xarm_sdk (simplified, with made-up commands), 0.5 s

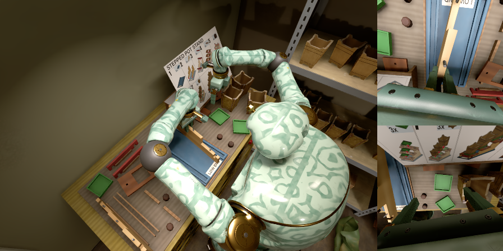R 477 -259 1012, -1 0 -100, 18 -98 0, 110. L 493 -38 953, 0 0 -100, 15 99 0, 14. Base. Camera 148 371 1739, 37 -44 -82, -79 -61 -3
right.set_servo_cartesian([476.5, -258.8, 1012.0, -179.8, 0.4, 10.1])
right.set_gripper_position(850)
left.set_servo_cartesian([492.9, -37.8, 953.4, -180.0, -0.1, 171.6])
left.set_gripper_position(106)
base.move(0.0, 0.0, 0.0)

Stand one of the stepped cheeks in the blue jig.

right.set_servo_cartesian([476.3, -258.6, 1012.1, -179.7, 0.4, 10.1])
left.set_servo_cartesian([497.9, -71.9, 935.4, -180.0, -0.1, 179.6])
left.set_gripper_position(11)
base.move(-0.1, -0.1, 0.0)
